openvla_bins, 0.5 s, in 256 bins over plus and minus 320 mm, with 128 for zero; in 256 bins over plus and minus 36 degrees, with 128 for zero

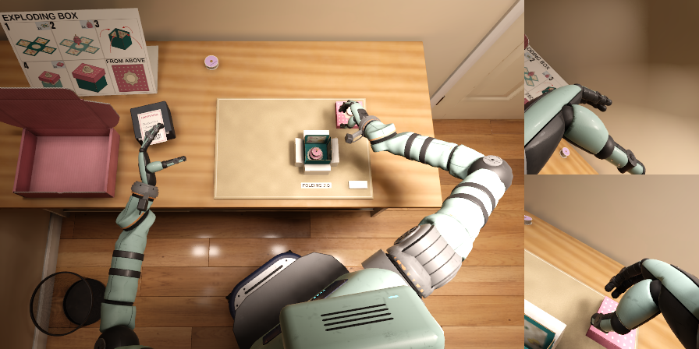R 252 -179 1303, -38 11 92, 1 -99 12, 35, tips 13 16 104, 18 63 105, 3 63 105. L -221 -76 1002, 80 -59 1, 59 80 -10, 81, tips 13 10 103, 18 -89 104, 3 -89 105. Base. Camera 2114, 1 -27 -96

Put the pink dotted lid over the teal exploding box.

140 116 138 127 114 200 110 128 128 128 128 128 128 128 128 128 128 128 128 128 128 128 255 128 128 128 128 128 128 128 128 128 128 128 128
